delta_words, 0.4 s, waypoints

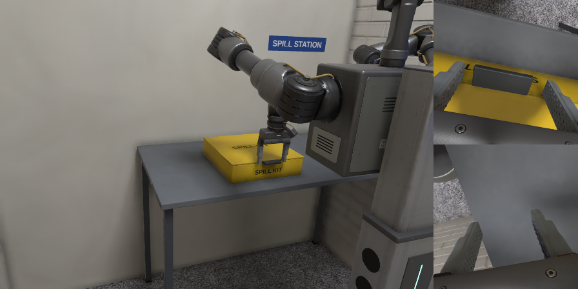R 588 348 1325, 0 100 0, -35 0 94, 60. L 230 447 1134, -1 100 3, -94 0 -35, 95. Base. Camera 1340, 1 33 94, 100 -4 0

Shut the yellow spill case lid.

R right 0 L left 62 up 102 away 7 tipnear 1 tipright 1 B500500500
